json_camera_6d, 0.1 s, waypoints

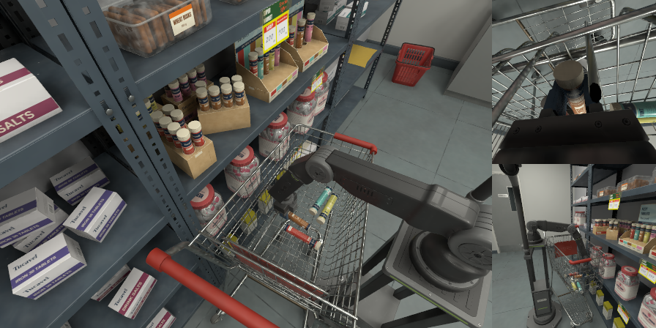R 176 210 1059, 17 69 70, 63 -62 46, 28. Camera 1505, -5 -63 -78
{"arm": {"position": [0.176, 0.210, 1.059], "rotation": [-0.756, -0.368, 0.541, 0.632, -0.624, 0.458], "gripper": 0.028}}

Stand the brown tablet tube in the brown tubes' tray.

{"arm": {"position": [0.203, 0.227, 1.044], "rotation": [-0.755, -0.372, 0.540, 0.634, -0.624, 0.457], "gripper": 0.001}}
